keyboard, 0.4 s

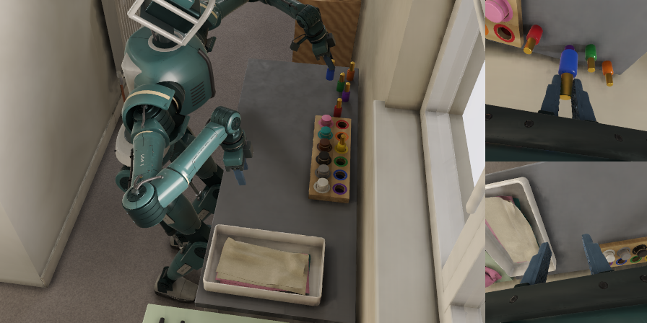R 1 1197 1023, 21 98 -2, 10 0 100, 46. L 308 1232 1553, 46 89 -3, 9 -1 100, 16. Base. Camera 1399, 0 75 67, 100 0 0

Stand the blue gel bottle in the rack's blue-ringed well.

L> d1 s47 e4 x16
